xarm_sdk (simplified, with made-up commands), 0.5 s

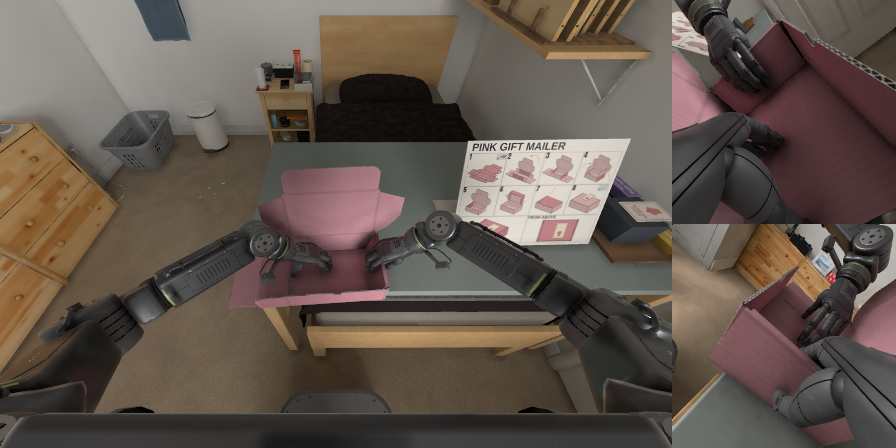R 448 -128 828, -1 10 -100, -4 99 10, 19, tips 14 43 100, 17 74 106, 3 75 106, -10 76 103, -23 76 91. L 447 68 813, 1 -3 -100, -19 98 -3, 81, tips 13 9 103, 18 -88 105, 4 -90 105, -11 -91 102, -23 -88 86. Base. Head 0 52. Camera 127 0 1436, 62 0 -79, 0 -100 0
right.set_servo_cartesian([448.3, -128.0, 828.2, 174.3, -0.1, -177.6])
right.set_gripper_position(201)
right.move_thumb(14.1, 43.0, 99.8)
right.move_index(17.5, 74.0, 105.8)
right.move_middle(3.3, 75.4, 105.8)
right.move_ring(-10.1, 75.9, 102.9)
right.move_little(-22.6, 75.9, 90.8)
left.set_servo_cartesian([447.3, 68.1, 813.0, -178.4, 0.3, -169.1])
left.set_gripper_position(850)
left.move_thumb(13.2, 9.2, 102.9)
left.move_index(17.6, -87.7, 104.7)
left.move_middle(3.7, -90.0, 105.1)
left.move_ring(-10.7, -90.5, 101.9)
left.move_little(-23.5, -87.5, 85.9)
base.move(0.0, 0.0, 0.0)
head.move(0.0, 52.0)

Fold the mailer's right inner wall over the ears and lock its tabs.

right.set_servo_cartesian([449.2, -128.5, 830.3, 174.0, -0.2, -177.9])
right.set_gripper_position(39)
right.move_thumb(17.5, 64.8, 86.2)
right.move_index(17.0, 56.0, 104.2)
right.move_middle(3.3, 67.7, 104.7)
right.move_ring(-10.1, 71.7, 102.0)
right.move_little(-23.0, 74.8, 91.6)
left.set_servo_cartesian([446.0, 69.0, 805.5, -179.4, -0.2, -168.9])
left.move_thumb(14.7, 6.8, 103.6)
left.move_index(17.8, -89.3, 103.8)
left.move_middle(2.6, -87.5, 107.1)
left.move_ring(-10.8, -90.4, 101.9)
left.move_little(-23.4, -87.6, 86.1)
base.move(-0.1, -0.1, 0.0)
